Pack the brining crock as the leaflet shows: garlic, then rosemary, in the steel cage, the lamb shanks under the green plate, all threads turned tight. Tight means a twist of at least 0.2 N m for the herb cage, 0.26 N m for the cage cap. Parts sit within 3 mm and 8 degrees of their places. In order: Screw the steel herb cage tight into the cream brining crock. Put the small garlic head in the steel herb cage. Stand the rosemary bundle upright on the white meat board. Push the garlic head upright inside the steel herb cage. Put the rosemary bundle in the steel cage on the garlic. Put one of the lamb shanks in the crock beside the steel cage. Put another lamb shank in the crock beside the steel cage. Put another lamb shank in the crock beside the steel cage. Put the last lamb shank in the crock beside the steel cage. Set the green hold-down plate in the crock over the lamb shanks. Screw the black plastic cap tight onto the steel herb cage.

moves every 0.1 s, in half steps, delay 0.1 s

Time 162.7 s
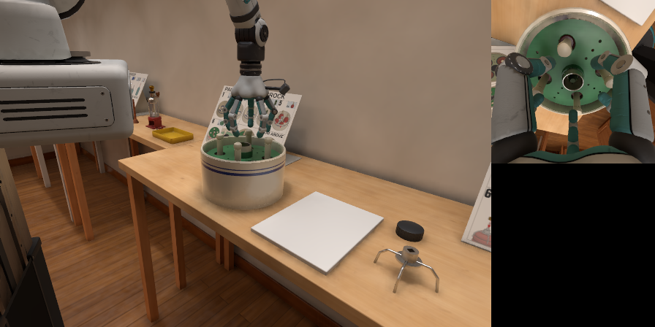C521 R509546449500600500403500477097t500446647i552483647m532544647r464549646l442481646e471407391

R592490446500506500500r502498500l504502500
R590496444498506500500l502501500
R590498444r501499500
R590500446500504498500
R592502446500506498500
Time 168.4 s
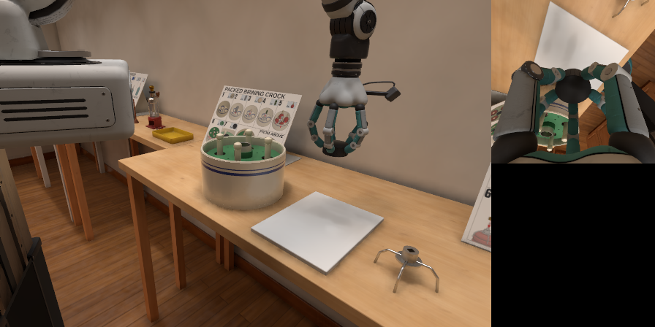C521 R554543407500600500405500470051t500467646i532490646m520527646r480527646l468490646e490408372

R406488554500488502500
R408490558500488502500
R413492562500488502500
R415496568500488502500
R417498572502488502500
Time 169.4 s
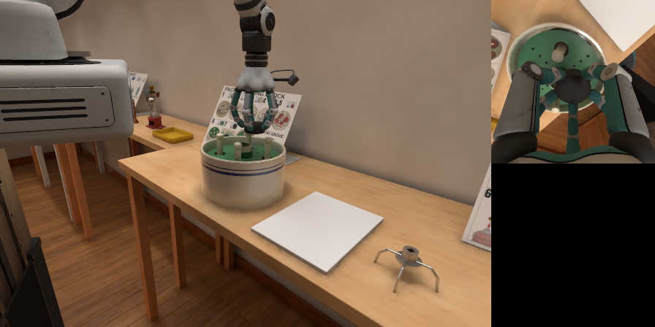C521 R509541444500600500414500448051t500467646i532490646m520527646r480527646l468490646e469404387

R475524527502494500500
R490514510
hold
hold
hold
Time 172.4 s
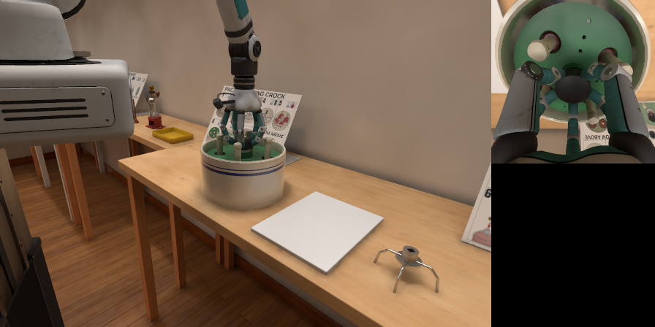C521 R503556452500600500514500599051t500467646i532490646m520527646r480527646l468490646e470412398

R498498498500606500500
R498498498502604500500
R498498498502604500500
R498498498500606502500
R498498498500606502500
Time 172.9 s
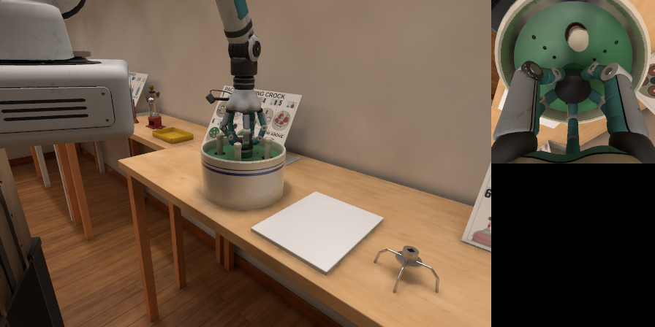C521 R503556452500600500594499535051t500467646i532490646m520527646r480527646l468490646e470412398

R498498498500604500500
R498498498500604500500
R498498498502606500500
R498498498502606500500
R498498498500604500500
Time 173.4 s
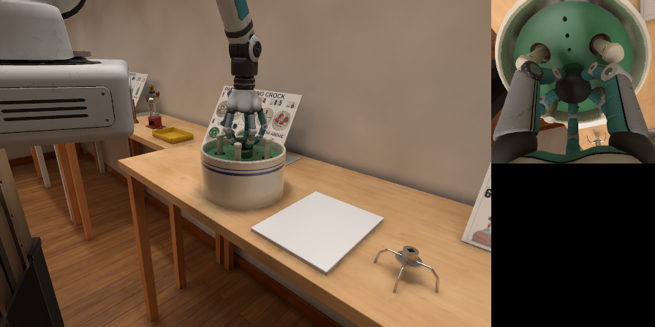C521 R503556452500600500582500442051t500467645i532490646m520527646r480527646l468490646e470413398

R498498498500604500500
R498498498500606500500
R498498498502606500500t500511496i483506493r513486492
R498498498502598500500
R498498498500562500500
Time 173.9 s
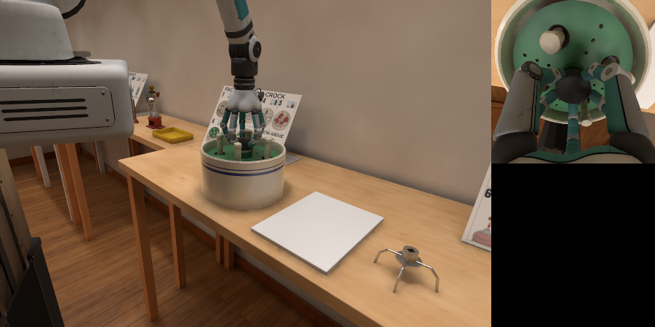C521 R503556452500600500498500400051t500467645i532490646m520527646r480527646l468490646e470413398

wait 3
Rt500506498i491503497m494493497r507493497l508502497
Rt500501500i499500500m500499500r500499500l501500500
Rt500499500i501500500m500501500r500501500l499500500
hold
R498498496t500499500m500500499r500500499l499500500
Rt500499500i500499500m500500499r499500500l499499500
Rt500498500i501499500m500501500r499501500l498499500
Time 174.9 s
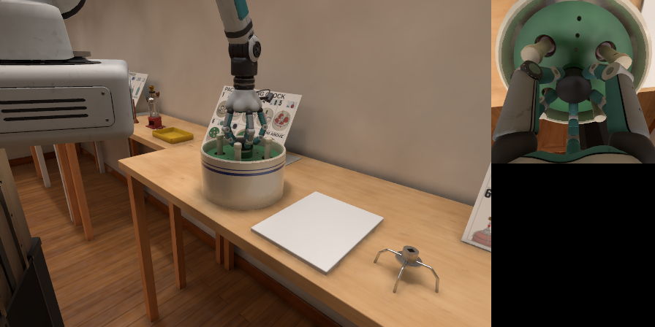C521 R503556452500600500471500404055t500465646i534490646m521529646r480529647l467490646e470413398

Rm500501500
Ri501500499l499500500
Rt500501500
R500492498
R500484498
R500478496t500499500
R498478496i501499501r499501500l499500500
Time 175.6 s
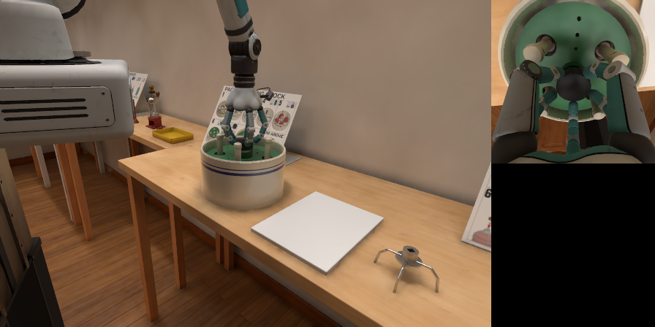C521 R503554452500600500471500404057t500464646i535489646m522530646r479530646l465489646e470412397

R498482498t500498500l499499500
R498490498m501501500
hold
Rm501501500l499500500
Rt500499501m500500501
R500498496500492500500t500502501i497501500m499498501r502497500l503501500
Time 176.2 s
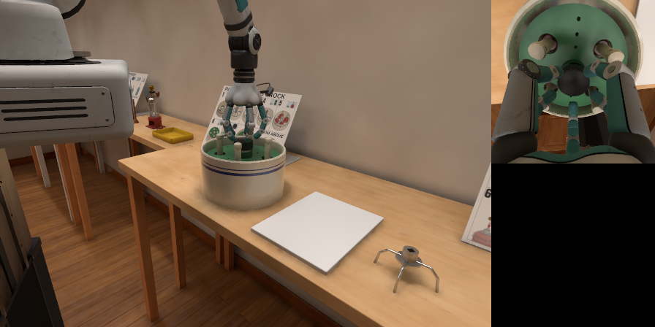C521 R503552452500600500471500404060t500462646i537488647m522531646r478531646l464488646e469410396

R500500496500478500500t500504500i495501500m497495500r503496500l504501500
R500500498500452500500t500505500i495501500m497496500
R498498498502420500500t500505500i495501500m497496500r503496500l504501500
R498498498502398500500t500505500i495502500m497496500r503496500l504501500
R498498496500392500500t500504500l504501500
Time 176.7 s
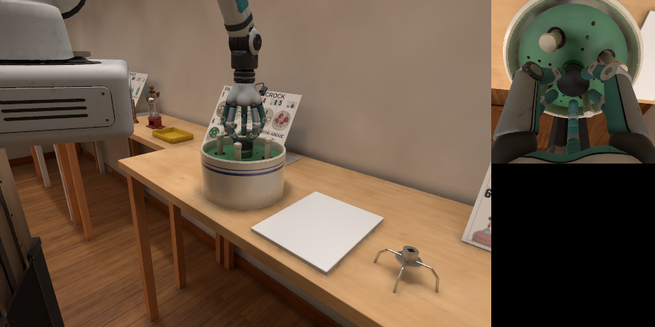C521 R503552452500600500497500400052t500466647i532489647m520527646r480528646l467489646e469410396

R500498496500392500500t500501500i499501500m499499500r501499500l501500500
R500498498500392500500t500506498i492503497m495493497r505493497l508503497
R500498498500392500500t500501500i499500500m499499500r500499500l501500500
R498498498500392500500t500502499i498501499m499498499r501498499l502501499
R498498496500392500500t500498501i503499502m502502502r498502502l498500502
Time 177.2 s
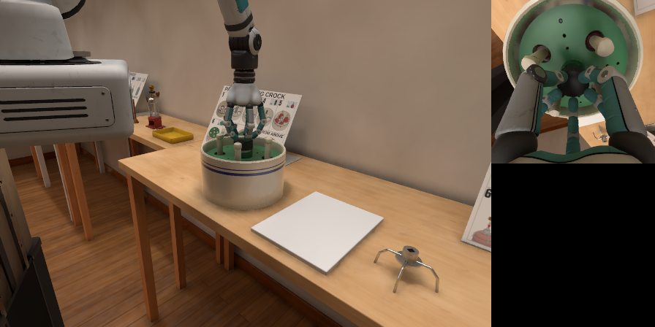C521 R503552452500600500582500443038t500473646i525492645m516522645r485522645l473491645e469410396

R498498496500392500500i502499501m501502501r499502501l499500501
R500498498502392500500
R500498498502392500500
R500498496500392500500
R498498496500392500500
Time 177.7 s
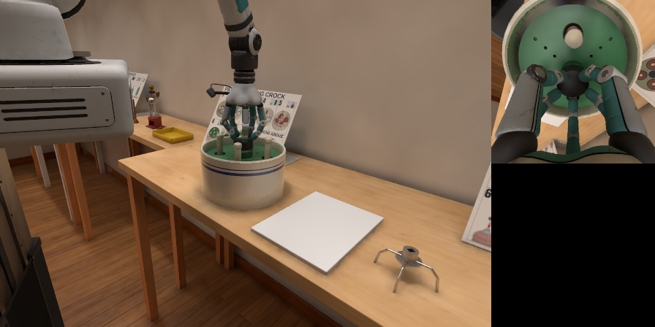C521 R503552452500600501592500539042t500472647i527491647m517523647r483523647l472491646e469410396

R498498498500392500500
R498498498500392500500
R498498498500392498500
R500498496500392498500
R500496496500392500500
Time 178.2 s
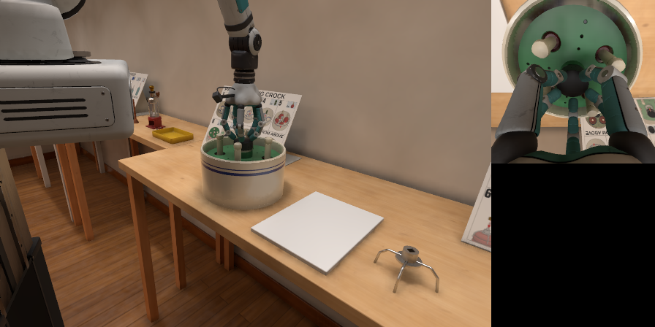C521 R503552452500600500506500600042t500472647i527491647m517524647r483524647l472491646e469410396

R500496498500392500500
R498498498500392500500
R498498498500392500500
R498498496500392500500
R498498496500392500500
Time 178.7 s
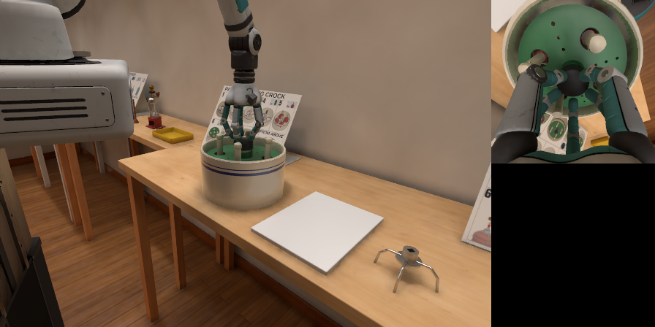C521 R503552452500600500419500559042t500472647i527491647m517524647r483524647l472491646e469410396

R500498496502392500500
R500498498502392500500
R500498498500392500500
R498498498500392500500
R498502496500424500500
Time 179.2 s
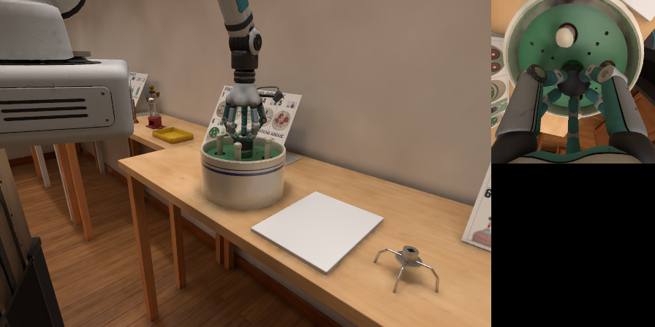C521 R503552452500600500407500463042t500472647i527491647m517524647r483524647l472491646e469410396

R498508496500482500500
R498510498500538500500
R498508498500578500500
R498508496502600500500
R498508496502608500500r499499500
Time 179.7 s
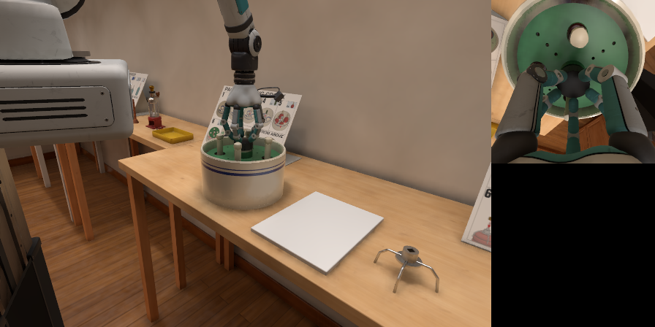C521 R503553452500600500413500451042t500472647i527490646m517523647r484524647l472491646e470411397

R498506498500608500500i501502501
R498506498500608500500
R498506498500608500500
R498506496500608502500i501503501
R498506496502608502500
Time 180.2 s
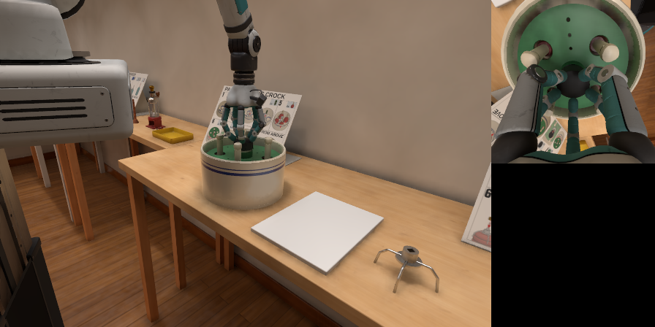C521 R503553452500600500410500544042t500471647i527490646m517523646r483524646l472491646e470411397

R498506496502608500500l501500501
R498506498500608500500
R498508498500608500500i502503501
R498508498500610500500
R498508496502610500500i501504501
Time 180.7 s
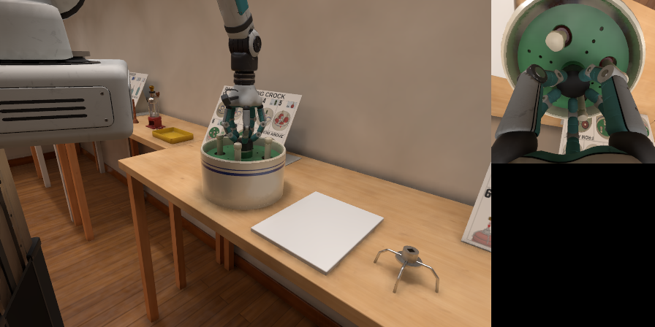C521 R503553452500600500497500600042t500471647i528490647m517524647r482523647l472491647e470411397

R498508496502608500500
R498508498502608502500
R498508498502608502500r501500500l502499500
R498508498500608500500
R498508498500608500500i499499499
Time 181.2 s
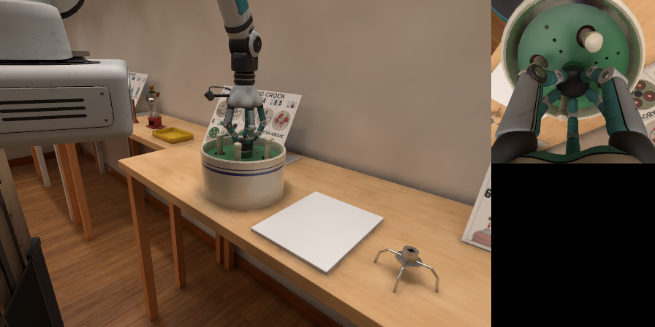C521 R503553452500600500582500558042t500471647i529493648m517524647r482524647l472492647e470411397

R498506498502608500500i499498499
R498506498502608500500
R498506498502608500500i499498499l503497500
R498506498502608500500i498498500
R498506498502608500500m500499500
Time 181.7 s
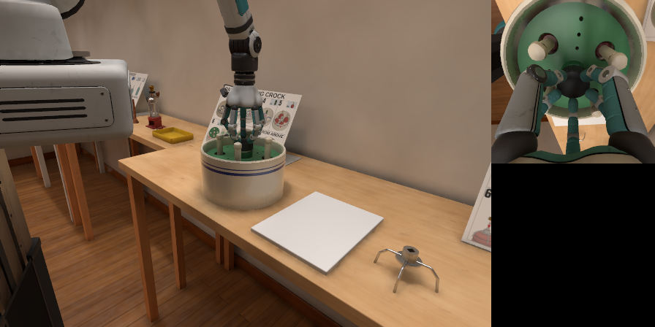C521 R503553452500600499594500465043t500471647i529492647m517524647r483524647l472492646e470412397

R498506498502608498500i498499500
R498506498502608498500i498499499r501499500
R498506498502608498500r500499500l503496501
R500506498502610498500m499498499
R500504498502594498500i497500499
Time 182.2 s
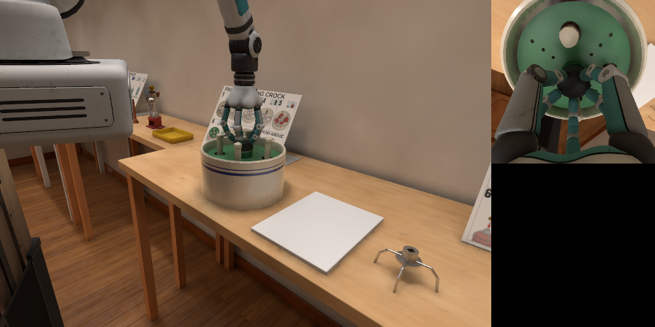C521 R503554452500600500523500403043t500471647i529491647m518524647r483524647l472492646e470411397

R500504498500566500500i496500499m498498499l502496501
R500502498500538500500
R500502498500518498500l501496501
Ri495501499
Rm498498499
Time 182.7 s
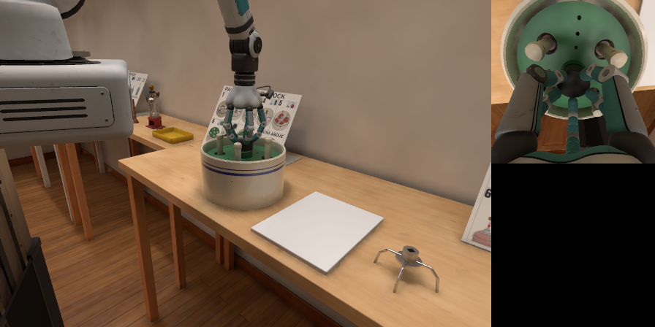C521 R502553452499600500471500404042t500471647i529490647m518524647r483523647l473491647e470411397

Ri494501498
R500500498500492498500
R500494498500478498500
R500492498500452498500l501497500
R498494498500420500500i498500499m501500500l500501499
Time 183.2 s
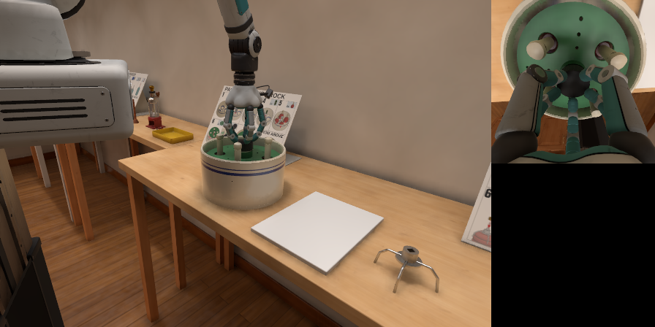C521 R503553452500600500478500402041t500471647i526491646m516523646r483523647l473488647e470411396

R498496498500400500500i502500501m501501501l499503499
R500498496500392500500i503500501
R500498496500392500500i503500501
R500498496500392500500l499501500
R498498498502392500500
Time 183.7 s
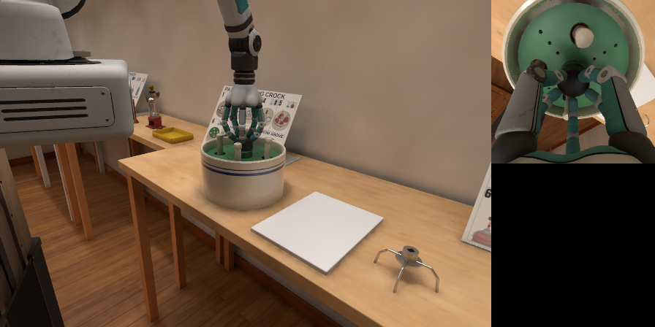C521 R503553452500600500561500421042t500471647i526491646m517523647r483523647l473491647e470411396

R498498498502392500500
R500498498500392500500
R500498496500392500500
R498498496500392500500
R498498498500392500500
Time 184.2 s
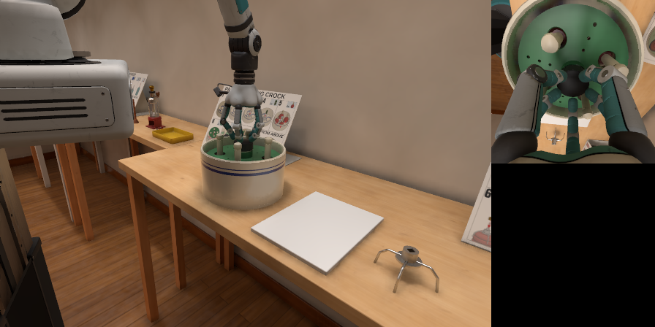C521 R503553452500600500600500510042t500471647i527491646m517523647r483523647l472491647e470411396

R498498498500392500500
R500498498500392500500
R500498496500392500500
R498498496500392500500
R498498498500394500500
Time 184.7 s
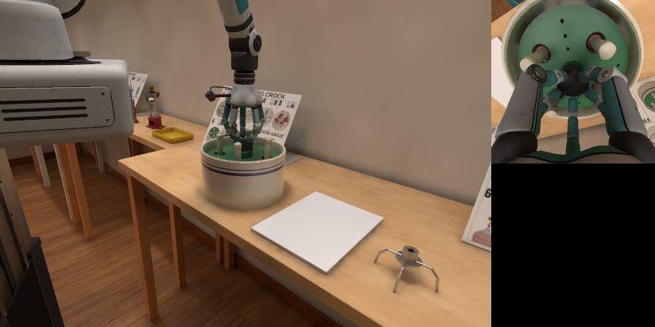C521 R503552452500600500545500589042t500471647i527491646m517523647r483523647l472491647e470411396

R498498498502394500500
R500498498502392500500
R500498496500392498500
R500498496500392498500
R498498498500392500500
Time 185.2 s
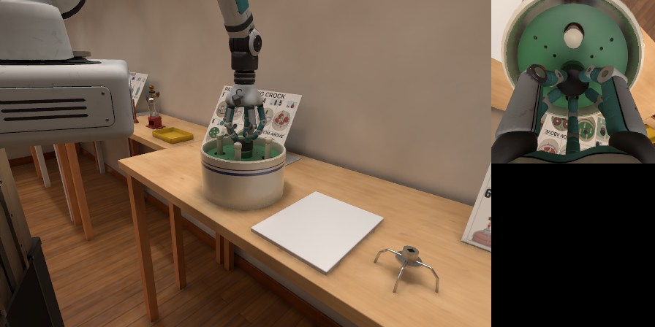C521 R503553452500600500450500586042t500471647i527491646m517523647r483523647l472491647e470411396

R498498498500392500500
R498498496500392500500
R498498496500392500500
R500498498500392500500
R500498498502392500500
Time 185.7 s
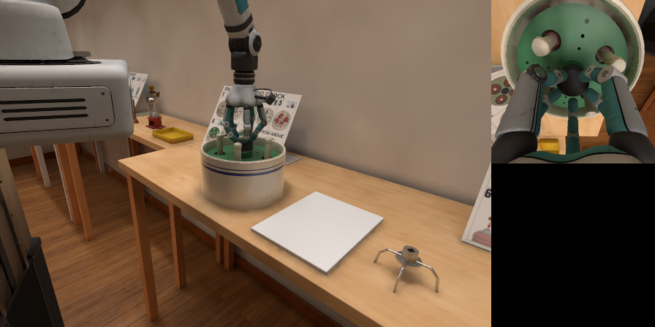C521 R503553452500600500401500514042t500471647i527491646m517523647r483523647l472491647e469411396

R498498496502392500500
R498500496500424500500
R500508498500482500500
R500510498500538500500
R498508498500578500500
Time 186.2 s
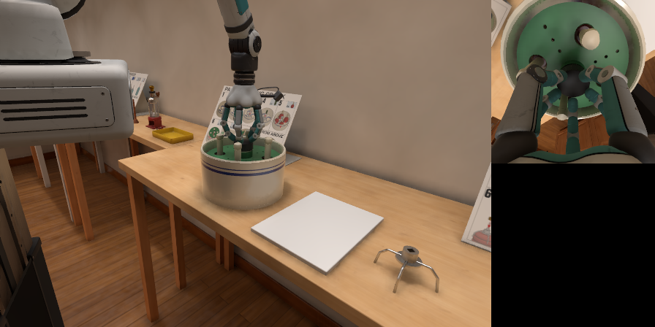C521 R503553452500600500422500438042t500471647i527491646m517524647r483523647l472491647e470411397

R498508498500600500500
R498508498500608500500i502501501
R498508498502608500500m499501500
R498508496502608500500
R498508496500608500500i502502501
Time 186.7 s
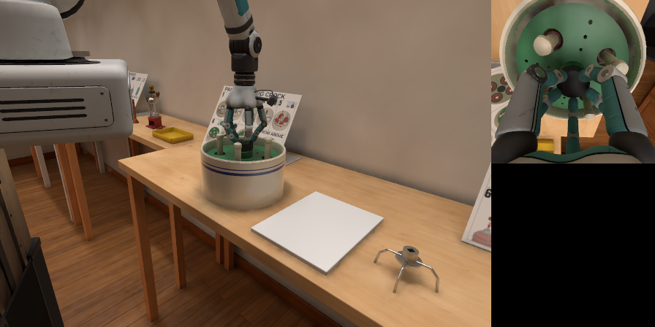C521 R503554452500600500402500518042t500471647i527490646m518523647r483523647l473491646e470411397

R498508498500608500500
R498506498500608500500i503502502m499501500
R498506496500608500500m498501500
R498506496500608500500
R498508496502608500500i504502502
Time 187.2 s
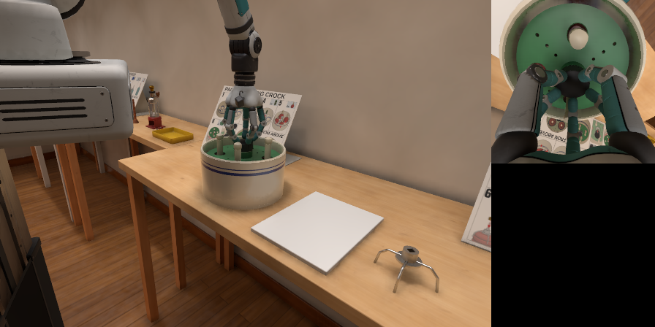C521 R503554452500600500460500592042t500471647i526490646m517524646r483523647l472491646e470412397

R498508496502608498500
R498508498500608500500i505503502
R498508498500608500500m500499500r501500499
R498506498500608500500
R498506496500608500500i506502503m501499500l501500501
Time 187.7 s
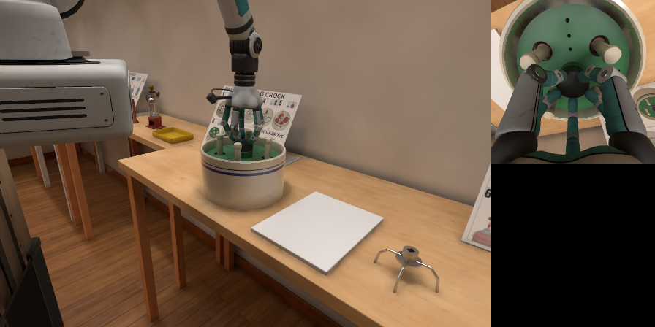C521 R503554452500600500554500584043t500471647i526491646m516525646r482524647l472491646e470412397

R498508496500608500500r502499499
R498508498500608498500
R498508498500608498500i507502503m501498500l502500500
R498508496500608500500r501498500
R500508496500608500500i508502503m501498500l502500499
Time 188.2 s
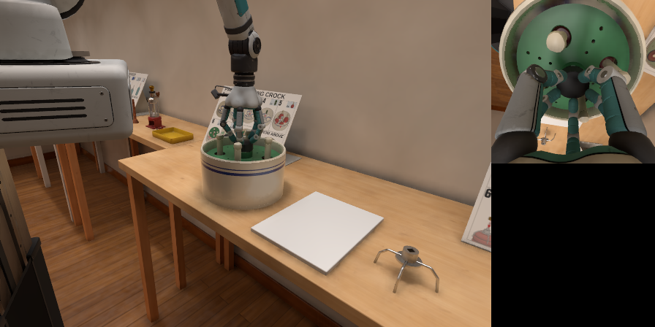C521 R503554452500600501600500501043t500471647i526492646m517524647r483525646l472491648e470411397

R500508496498608500500i508501503
R498508498498608502500i508501503
R498508498500608502500i509501503m500498500r501497499
R500508496500608500500
R500508496500608500500
